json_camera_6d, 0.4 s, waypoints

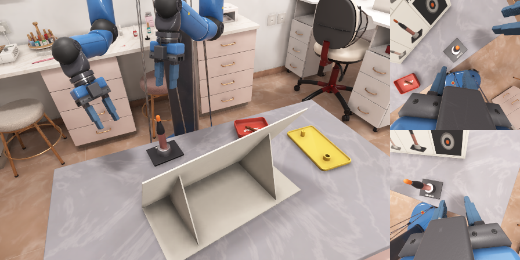R -265 -28 788, 42 87 27, -68 50 -54, 44. L -90 -147 818, -7 92 39, -89 -23 40, 40. Base. Camera 630, -7 -78 -62
{"right": {"position": [-0.265, -0.028, 0.788], "rotation": [0.607, -0.040, -0.793, -0.677, 0.496, -0.544], "gripper": 0.044}, "left": {"position": [-0.090, -0.147, 0.818], "rotation": [-0.455, 0.321, -0.831, -0.888, -0.232, 0.396], "gripper": 0.040}, "base": [0.000, 0.000, 0.000]}

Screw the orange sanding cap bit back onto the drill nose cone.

{"done": true}
